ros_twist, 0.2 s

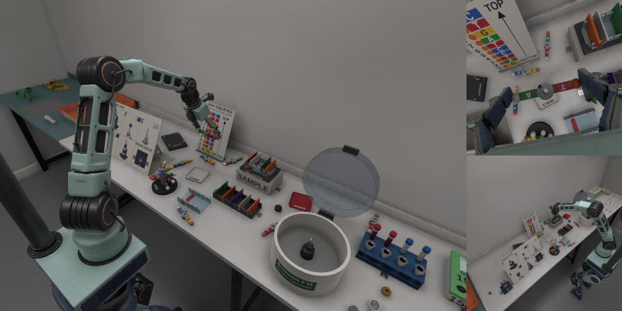R 645 120 1073, 39 -4 -92, -7 -100 1, 125. Base. Camera -128 -575 1687, 66 47 -58, 59 -81 2

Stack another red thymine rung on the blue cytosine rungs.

twist: {linear: {x: -0.128, y: 0.085, z: 0.031}, angular: {x: 0.01, y: 0.00, z: -0.18}}
gripper: {position: 0.116}
cmd_vel: {linear: {x: 0.000, y: 0.000}, angular: {z: 0.00}}
